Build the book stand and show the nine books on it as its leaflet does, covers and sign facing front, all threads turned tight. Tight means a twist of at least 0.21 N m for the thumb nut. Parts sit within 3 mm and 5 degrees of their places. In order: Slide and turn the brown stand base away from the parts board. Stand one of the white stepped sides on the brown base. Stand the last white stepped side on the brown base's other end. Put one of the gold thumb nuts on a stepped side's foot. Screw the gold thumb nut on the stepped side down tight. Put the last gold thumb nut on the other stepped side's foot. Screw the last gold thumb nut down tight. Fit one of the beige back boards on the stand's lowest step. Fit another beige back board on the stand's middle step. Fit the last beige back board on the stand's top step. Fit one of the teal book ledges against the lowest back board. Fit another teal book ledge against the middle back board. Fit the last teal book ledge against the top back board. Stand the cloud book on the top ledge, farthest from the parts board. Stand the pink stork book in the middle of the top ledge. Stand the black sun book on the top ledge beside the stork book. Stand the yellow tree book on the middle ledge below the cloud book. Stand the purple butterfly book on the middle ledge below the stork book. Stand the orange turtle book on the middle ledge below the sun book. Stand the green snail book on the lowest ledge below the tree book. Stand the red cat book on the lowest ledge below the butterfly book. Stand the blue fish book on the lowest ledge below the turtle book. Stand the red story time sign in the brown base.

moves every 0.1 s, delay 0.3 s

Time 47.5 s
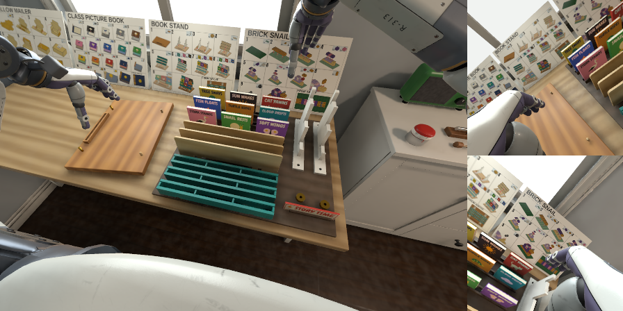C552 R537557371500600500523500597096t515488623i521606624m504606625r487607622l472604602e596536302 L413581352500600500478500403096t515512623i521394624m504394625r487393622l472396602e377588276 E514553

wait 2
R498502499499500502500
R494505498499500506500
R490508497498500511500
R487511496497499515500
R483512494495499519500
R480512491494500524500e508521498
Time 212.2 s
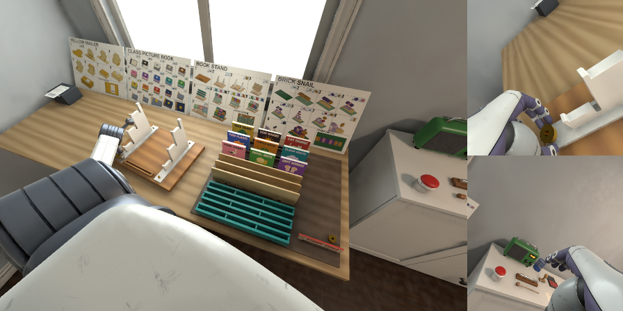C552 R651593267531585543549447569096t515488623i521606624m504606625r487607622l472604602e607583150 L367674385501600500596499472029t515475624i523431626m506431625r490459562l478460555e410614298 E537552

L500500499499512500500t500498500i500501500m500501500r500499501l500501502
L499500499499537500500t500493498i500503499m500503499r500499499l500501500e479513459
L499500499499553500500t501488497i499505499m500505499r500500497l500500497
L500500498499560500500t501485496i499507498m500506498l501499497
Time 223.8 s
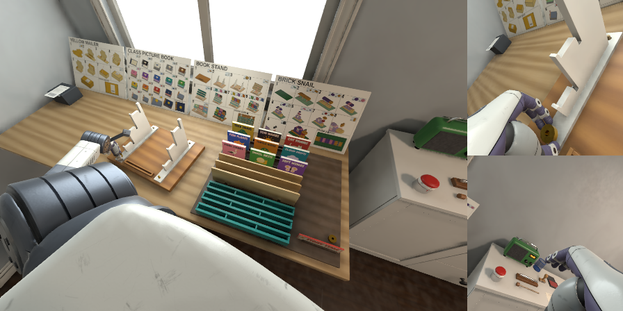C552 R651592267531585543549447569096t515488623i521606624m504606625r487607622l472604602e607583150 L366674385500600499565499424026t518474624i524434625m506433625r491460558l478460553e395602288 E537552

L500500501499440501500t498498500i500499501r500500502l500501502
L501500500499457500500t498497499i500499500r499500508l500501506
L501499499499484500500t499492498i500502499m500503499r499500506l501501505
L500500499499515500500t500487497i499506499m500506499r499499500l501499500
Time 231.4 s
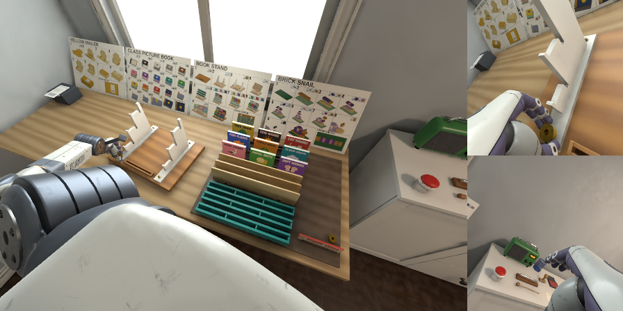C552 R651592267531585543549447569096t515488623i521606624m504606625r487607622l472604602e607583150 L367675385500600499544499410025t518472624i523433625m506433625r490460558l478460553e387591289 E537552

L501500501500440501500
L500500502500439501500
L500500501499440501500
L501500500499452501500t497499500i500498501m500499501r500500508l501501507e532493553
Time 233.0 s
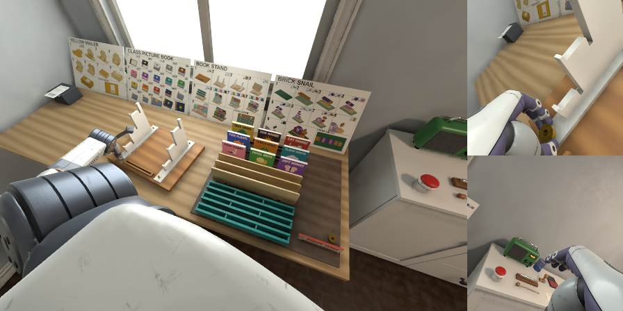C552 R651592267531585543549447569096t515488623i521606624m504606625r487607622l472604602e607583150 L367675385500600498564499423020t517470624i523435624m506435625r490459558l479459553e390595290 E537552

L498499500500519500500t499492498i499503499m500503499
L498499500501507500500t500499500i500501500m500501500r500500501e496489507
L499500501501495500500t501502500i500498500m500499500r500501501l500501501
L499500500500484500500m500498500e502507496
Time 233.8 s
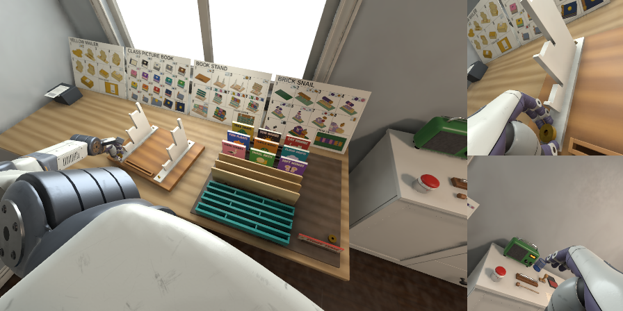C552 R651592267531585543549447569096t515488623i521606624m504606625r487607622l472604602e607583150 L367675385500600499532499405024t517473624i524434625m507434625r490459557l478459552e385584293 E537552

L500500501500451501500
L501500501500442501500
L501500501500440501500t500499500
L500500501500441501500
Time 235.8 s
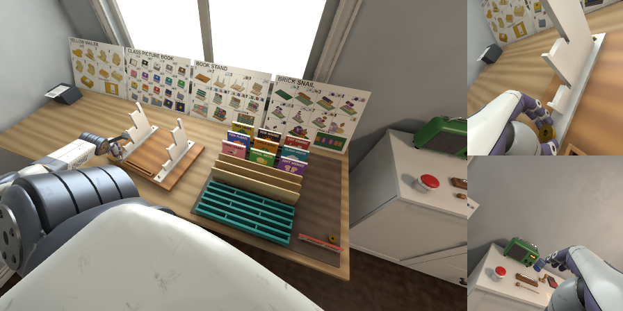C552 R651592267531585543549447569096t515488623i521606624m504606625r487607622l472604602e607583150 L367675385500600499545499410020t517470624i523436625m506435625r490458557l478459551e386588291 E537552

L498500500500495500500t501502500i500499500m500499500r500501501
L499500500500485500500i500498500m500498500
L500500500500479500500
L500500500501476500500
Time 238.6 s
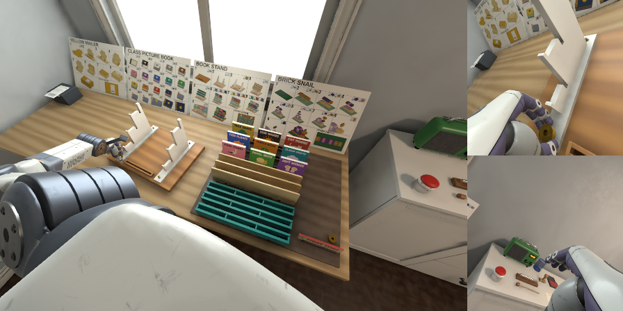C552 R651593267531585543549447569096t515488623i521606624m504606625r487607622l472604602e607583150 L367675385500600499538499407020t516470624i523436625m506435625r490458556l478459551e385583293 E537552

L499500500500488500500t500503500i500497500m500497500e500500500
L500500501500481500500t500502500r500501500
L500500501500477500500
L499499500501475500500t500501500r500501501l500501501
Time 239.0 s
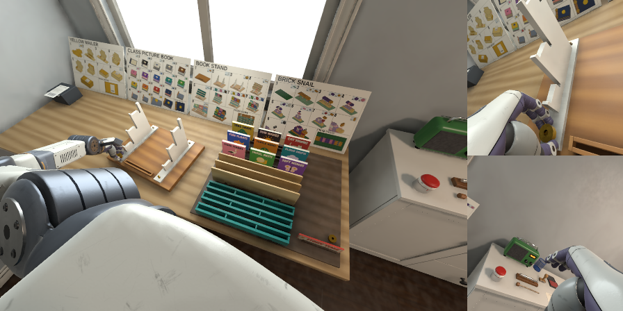C552 R651592267531585543549447569096t515488623i521606624m504606625r487607622l472604602e607583150 L367674385500600499524499403022t517471624i524435625m506435625r490457556l478459551e384580295 E537552

L499499501501475501500t499501500r500502503l501502502e511526493
L500500501500465501500r500502503l500501505
L500500501500451501500t499501500r500500502
L501500501500442501500i500499500r500500502
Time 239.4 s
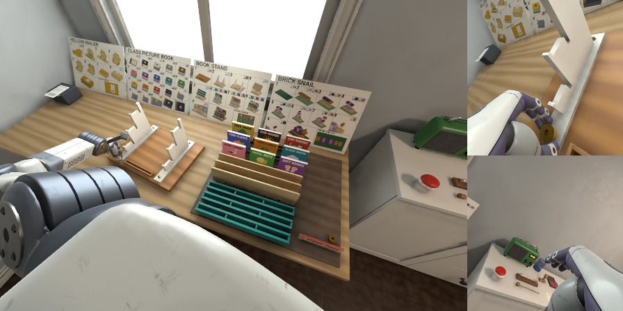C552 R651592267531585543549447569096t515488623i521606624m504606625r487607622l472604602e607583150 L367674385500600499551499414026t516473624i524433625m506432625r490459557l478459551e386586292 E537552

L501500501500439501500r500500502l500500502
L500500501500440500500r500500502
L501501500499442500500m500499500r500500503e540502558
L501500500499457500500l501500501
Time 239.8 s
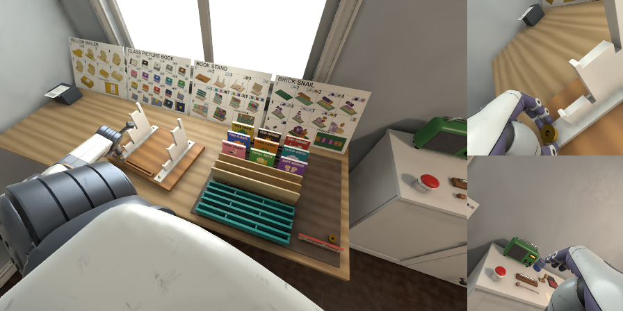C552 R651592267531585543549447569096t515488623i521606624m504606625r487607622l472604602e607583150 L367675385500600500591500458028t515475624i524433625m506432625r491460560l478460556e395599296 E537552

L500499500499478501500
Lr500500502l500500501
hold
Ll500500501
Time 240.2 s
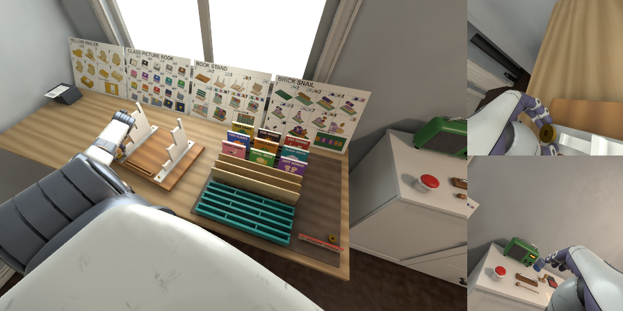C552 R651593267531585543549447569096t515488623i521606624m504606625r487607622l472604602e607583150 L367675385500600500595500532028t515475624i524432625m506432625r491460564l478460558e408602315 E537552

L500500500500502500500t500496500i500503500m500504500l501501501
L499500500500506500500e492498494
L499500500500516500500t500496500i500503500m500504500
L499500500500533500500t500498499i500499500m500499500e476504465
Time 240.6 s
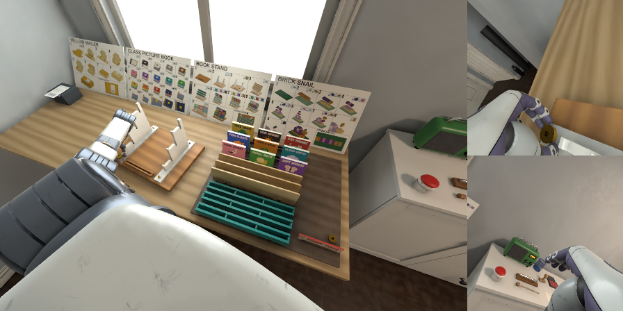C552 R651592267531585543549447569096t515488623i521606624m504606625r487607622l472604602e607583150 L367675385500600499593500536028t515475624i524432625m506431625r491460565l478460559e410601317 E537552

L499501499500549499500t500492498i500501500m500501499r499499499l500499499
L499500498500558499500t500486496i499504499m500504498r500500497l500500497
L499499499500561500500t500485496i499505499m500506498r500500497
L499499500500562500500t500485496i499506499r500500497l501500497
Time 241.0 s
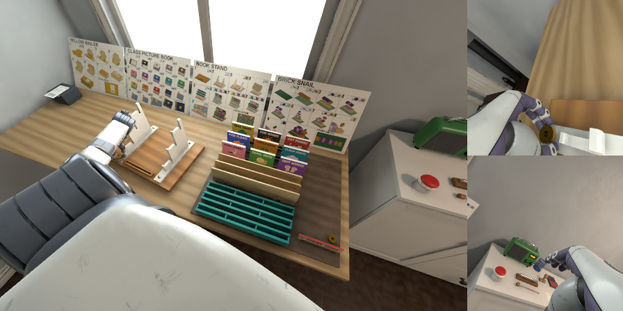C552 R651593267531585543549447569096t515488623i521606624m504606625r487607622l472604602e607583150 L366675385499600499599501514023t516473624i524435625m506435625r491460566l479461559e404602310 E537552

L499499500500557499500r500500497
L499499500501543499500t499486496r500500497l501499498e480469493
L499500500501529500500i499506498m500506498r500500497l500500498
L499500500500523500500l500500498
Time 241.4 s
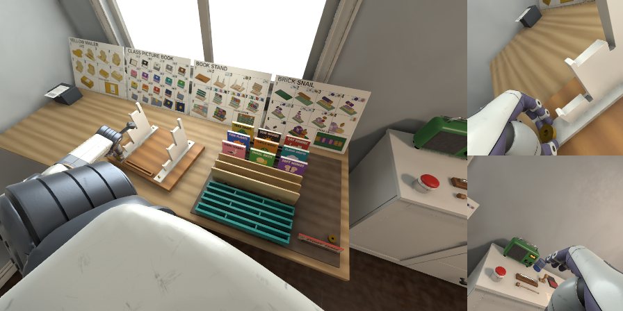C552 R651592267531585543549447569096t515488623i521606624m504606625r487607622l472604602e607583150 L367675385500600498579499438020t517471624i523435625m506436624r490460562l479461556e391596293 E537552

L499500500500522500500r500499498l500500498
L498499500500521499500e497488505
L498499500501515500500t499493498i500503499m500503499
L499499500501504500500t499500500i500501500m499500500r500501501l500500501e499498501
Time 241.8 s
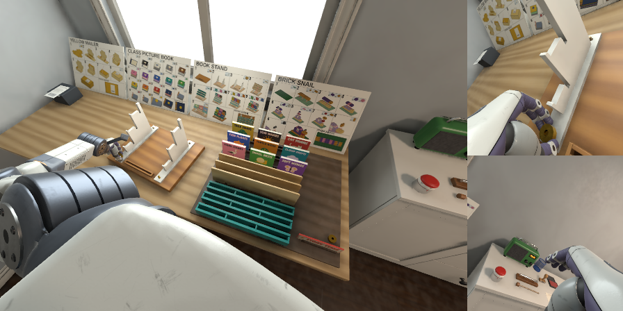C552 R651593267531585543549447569096t515488623i521606624m504606625r487607622l472604602e607583150 L367675385500600499541499409020t517470624i523435625m506436624r491460559l479460553e385585292 E537552

L500500500500491500500t500502500i500498500m500498500e499498501
L500500500500482500500m500498500
L500500500500476500500
L499500501500475500500i500499500m500499500
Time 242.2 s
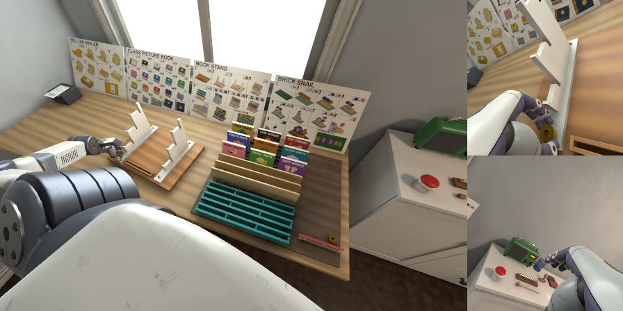C552 R651593267531585543549447569096t515488623i521606624m504606625r487607622l472604602e607583150 L367675385500600499522499403021t518471624i524434625m506435625r491460558l479460552e384582294 E537552

L499500501500474500500i500501500e513528493
L500500501500465501500
L501500501500452501500t500499500
L501500502500443501500
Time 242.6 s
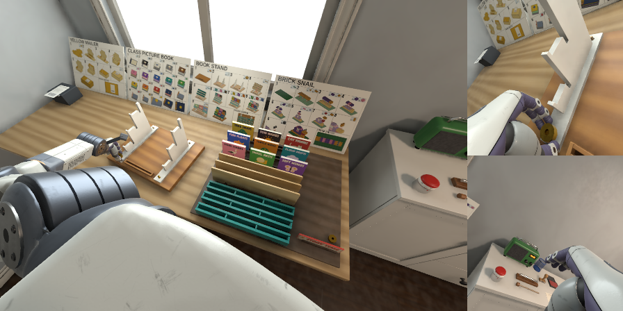C552 R651592267531585543549447569096t515488623i521606624m504606625r487607622l472604602e607583150 L366675385500600499549499413025t517473624i524433625m506434625r491460559l479460553e386587292 E537552

L500500501500439501500i500499500
L500500500500440501500
L500500501500442501500t502497499e540504557
L501500501499458500500t499497499r499499507l500501506
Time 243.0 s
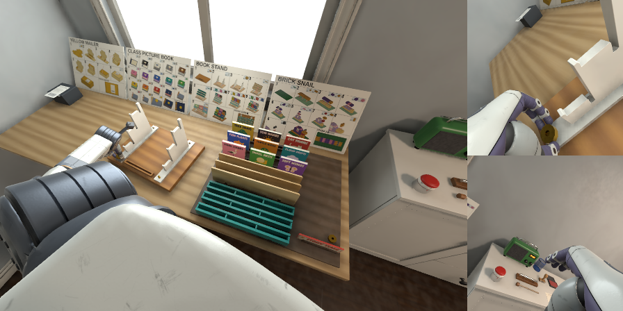C552 R651592267531585543549447569096t515488623i521606624m504606625r487607622l472604602e607583150 L366675385500600499590499456026t517474624i524434625m506433625r491460559l479460553e395600295 E537552

L500499500499484500500t499493499i500502500m500502500r499499506l500500505
L500500499499512500500t500488497i499505499m500504499r500499501l500499501e488498488
L499500498499536500500t501488497i499505499m500505499r500500497l501499497
L499500498499551500500t501486496i499505499m500505498r500500497
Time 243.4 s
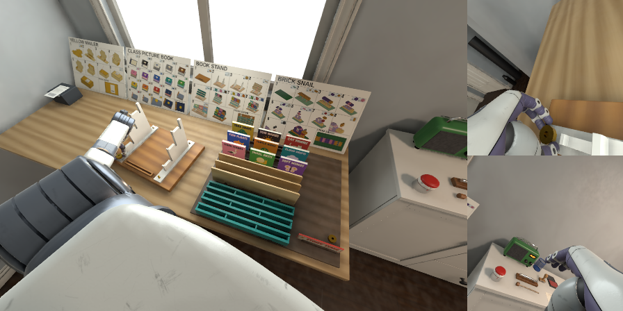C552 R651592267531585543549447569096t515488623i521606624m504606625r487607622l472604602e607583150 L366675385500600500596500529026t516474624i524433625m506433625r490460561l479461555e409603314 E537552

L498500499500559499500t499487496r500500497l501499498
L499500499500561499500t497486496i500504499m500505498l500500498e463476458
L499500499500561499500r500499497l500500498
L499500499500555500500l500500498
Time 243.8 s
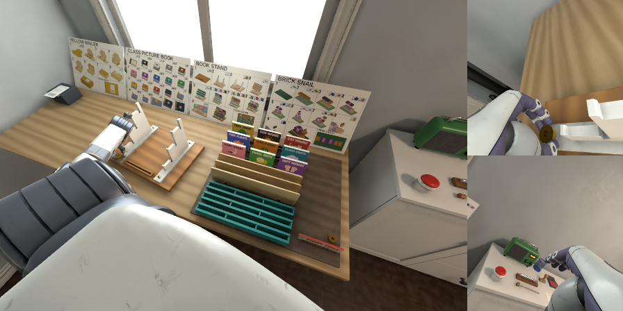C552 R651592267531585543549447569096t515488623i521606624m504606625r487607622l472604602e607583150 L367675385500600499600500492020t518471624i523436624m506435624r490460561l479460555e401602304 E537552

L498500499501541500500r500499498l500499498
L498500500501528500500t496487497r500499498
L499500500500523499500
L498500500500522499500
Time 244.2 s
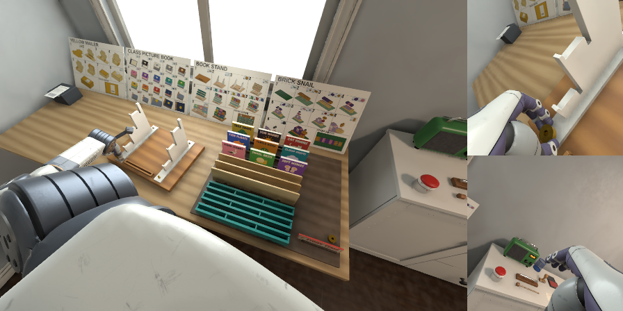C552 R651593267531585543549447569096t515488623i521606624m504606625r487607622l472604602e607583150 L367675385500600498563499423020t518470624i523436625m506435624r490459558l479460553e389592291 E537552

L497500500500521500500t497489496r499499499l500499499e497488506
Lt499495499i500502500m500502500
L498500500501501500500t500501500i500499500m500499500r500501500l500500501e499497502
L499500500500489500500t500502500i500498500m500498500r501501501l500501501e499499500
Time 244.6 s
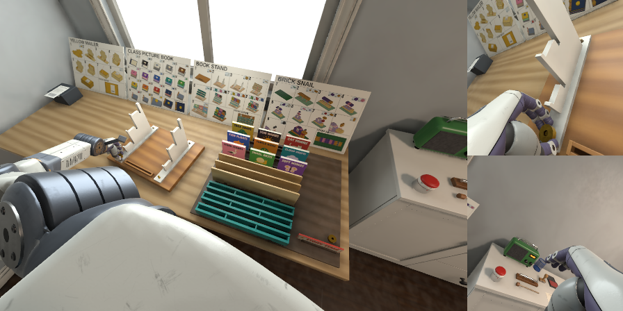C552 R651593267531585543549447569096t515488623i521606624m504606625r487607622l472604602e607583150 L367675385500600499532499405020t517470624i523436625m506435624r490458556l478459551e384583293 E537552

L499501500500481500500i500498500
L499501500500476500500m500499500
L499500500500475500500m500501500
L499500501500473501500m500501500e514529494
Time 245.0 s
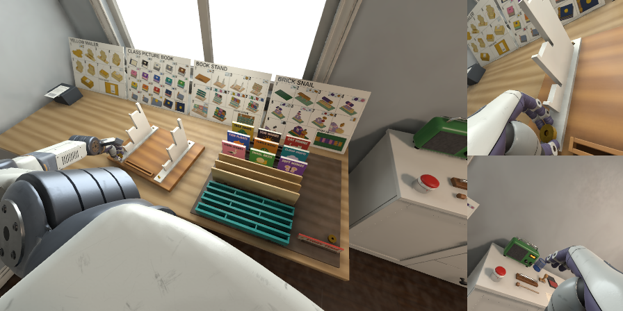C552 R651593267531585543549447569096t515488623i521606624m504606625r487607622l472604602e607583150 L367675385500600499528499404023t518472624i524435625m506433625r490458556l478459552e384582294 E537552

L500500501500462501500
L500500501500450501500i500501500
L500500501500442501500
L500500502500439501500
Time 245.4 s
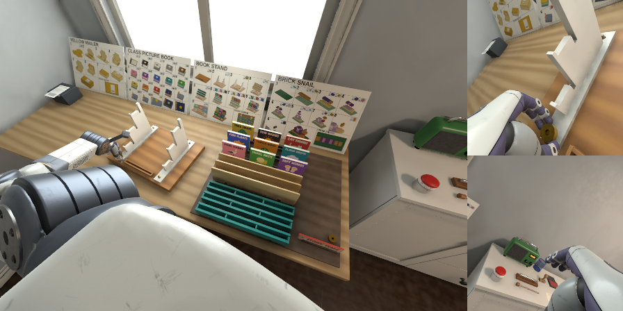C552 R651592267531585543549447569096t515488623i521606624m504606625r487607622l472604602e607583150 L366675385500600499559499419025t517473624i524434625m506434624r491458557l478459552e388590291 E537552

L501500501500440501500
L501500502500444501500t499499500m500501501r499501504l501501504e539500558
L500500501499463501500t499496499m500500501r499501509l501502508
L499500500499488500500t500492498i499502499m500502499r500501506l501501505
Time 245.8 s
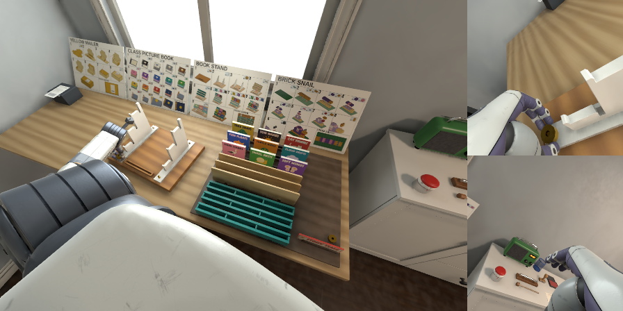C552 R651592267531585543549447569096t515488623i521606624m504606625r487607622l472604602e607583150 L366675385500600500598499480026t516475624i524434625m506434624r491458557l478459552e400603300 E537552

L499500499499518500500t500491498i499504499m500503498r500499501l501500500
L499500498500540500500t501491498m500504498r500500497e467498460
L499500498500553500500t500490498i500503500r500500497l500500498
L499500498499559499500t499489498r500500497l500500498
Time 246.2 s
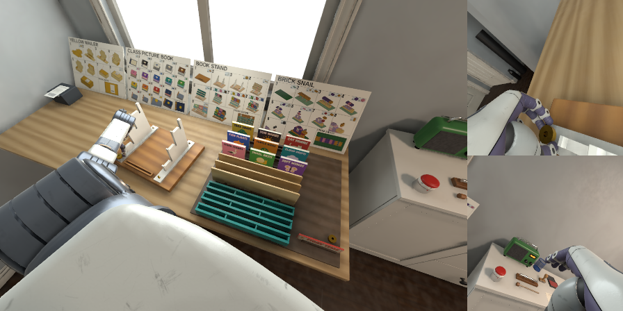C552 R651593267531585543549447569096t515488623i521606624m504606625r487607622l472604602e607583149 L366675385500600500595500531023t515472624i524435625m506434625r490460564l479461558e409603315 E537552

L499500499499561499500t498488497i500503500m500503500r500500497l500500498
L499500499500562499500t497486496i499505499m500505499l500499498e466467471
L498500499501552500500t497486496i499506499r500499498l500499498
L498500499501538500500t497486496i499506498m500506498r500499498l500499498
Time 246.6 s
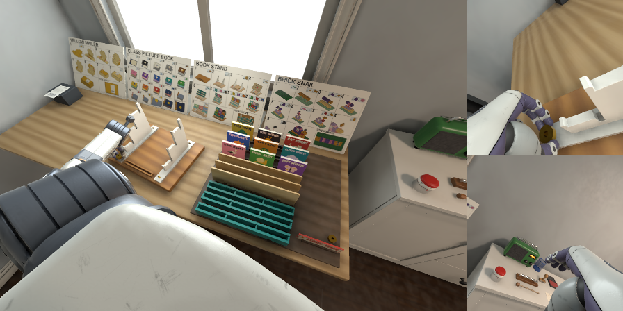C552 R651593267531585543549447569096t515488623i521606624m504606625r487607622l472604602e607583150 L367675386500600499595500469020t518471624i523437625m506436624r490459561l479460555e397600299 E537552

L498500499500527500500l500499498
L498500499500523499500t496488497m500505499r499499498
L498500499500522499500i499505499m500504499l500499499e494482509
L497500499500520500500t497491498i500504499m500504499r500499499
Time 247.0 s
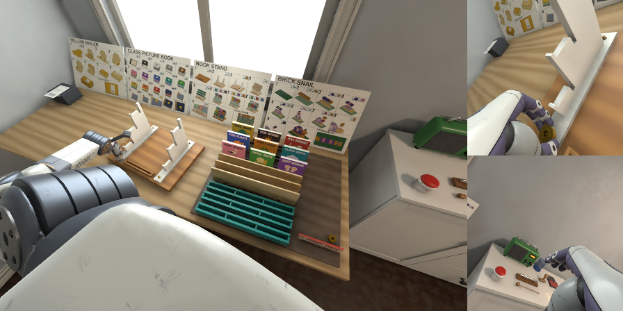C552 R651592267531585543549447569096t515488623i521606624m504606625r487607622l472604602e607583150 L367675385500600499552499415019t518470624i523437625m506436625r490459558l478459553e387589291 E537552

L497500499500510501500t499497499i500501499m500502499r501500500
L497500500500499501500t501501500i500499500m500499500r501501501l500501501
L498501500500487500500t500503500i499497500m500497500r500501501e502506495
L499501499500480500500
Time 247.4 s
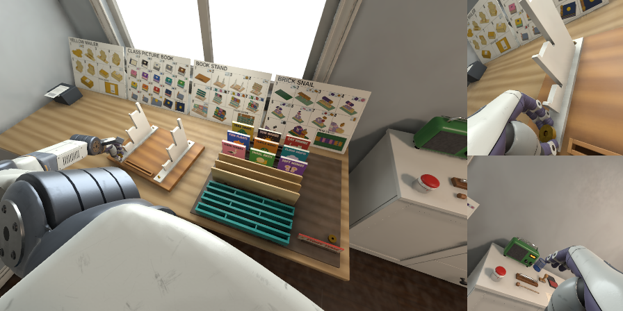C552 R651592267531585543549447569096t515488623i521606624m504606625r487607622l472604602e607583150 L367675385500600499525499403019t517470624i524437625m507435625r490458556l478458551e384582294 E537552

L500500500501475500500i500499500
L499500500500474501500
L499500501500471501500
L500500501500460500500
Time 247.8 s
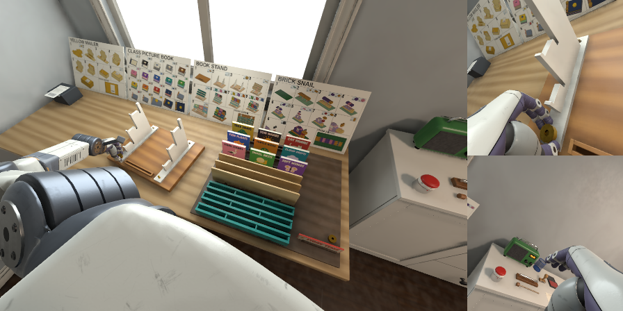C552 R651592267531585543549447569096t515488623i521606624m504606625r487607622l472604602e607583150 L367675385500600499536499407025t518473624i523434625m507433625r490459557l478459552e385584293 E537552

L500500501500448500500
L500500501500441501500
L500500501500440502500
L501501501500441501500
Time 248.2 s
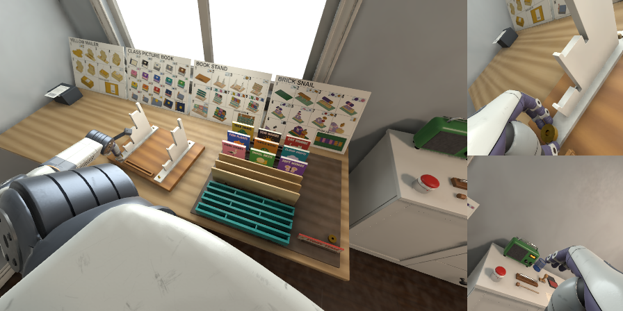C552 R651593267531585543549447569096t515488623i521606624m504606625r487607622l472604602e607583150 L366675385500600499572499430026t517474624i524434625m507432625r490459557l478459552e390594292 E537552

L501500501499447501500t498499499i500502500m500504500r500501509l501502508
L500500501499468500500t499494499i500501500m500502500l501502507e522494537
L500500500499495500500t502487498i499504499m500503499r500500504l501501503
L498500500500523500500t504482496i499506498m499505497r500500497l501499498
